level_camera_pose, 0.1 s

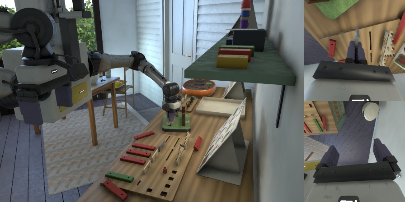R -229 189 488, 0 100 0, -27 0 -96, 94. L 98 563 1275, 0 100 0, 69 0 -73, 5. Base. Camera 690, -1 34 94, 100 2 0
R443547372500600500473500404094 L525641569500600500569500427005 B500500500

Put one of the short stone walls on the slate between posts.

L527638574500600500557500418000
